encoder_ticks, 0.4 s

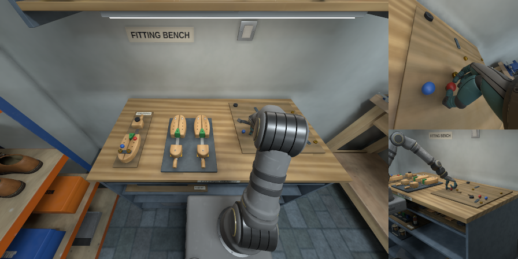R joints 6 26 -13 109 -37 15 58, 517 -180 19, 0 0 -100, 75 -66 0, 11, tips 14 23 91, 14 56 91, 5 37 63. Torso joints 474. Base. Head 0 49. Camera 17 159 622, 65 0 -76, 0 -100 0
2117,2339,1895,3286,1629,2223,2707,11,14,23,91,14,56,91,5,37,63,474,0,0,2048,2049,2610

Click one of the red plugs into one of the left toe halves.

2117,2339,1895,3286,1629,2223,2707,8,14,23,90,15,49,92,5,37,63,474,0,0,2048,2048,2610
